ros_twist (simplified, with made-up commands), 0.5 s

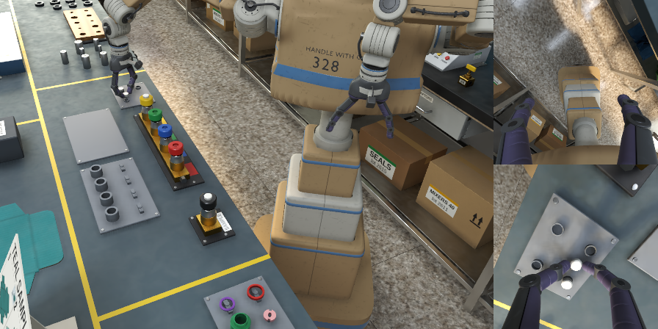R -60 -720 17, 0 0 -100, 91 -41 0, 18, tips 0 -17 146, 0 18 146. L 282 31 193, 0 0 -100, 0 -100 0, 126, tips 0 75 146, 0 -74 147. Base. Camera 1257 -131 828, -77 -9 -63, -15 99 4

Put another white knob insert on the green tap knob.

right_twist: {linear: {x: 0.000, y: 0.000, z: 0.002}, angular: {x: 0.00, y: 0.00, z: 0.00}}
right_gripper: {position: 0.000}
right_thumb: {thumb_x: 0.000, thumb_y: 0.010, thumb_z: -0.004}
right_index: {index_x: 0.000, index_y: -0.015, index_z: -0.006}
left_twist: {linear: {x: 0.000, y: 0.000, z: 0.000}, angular: {x: 0.00, y: 0.00, z: 0.00}}
left_gripper: {position: 0.126}
left_thumb: {thumb_x: 0.000, thumb_y: 0.000, thumb_z: 0.000}
left_index: {index_x: 0.000, index_y: 0.000, index_z: 0.000}
cmd_vel: {linear: {x: 0.000, y: 0.000}, angular: {z: 0.000}}
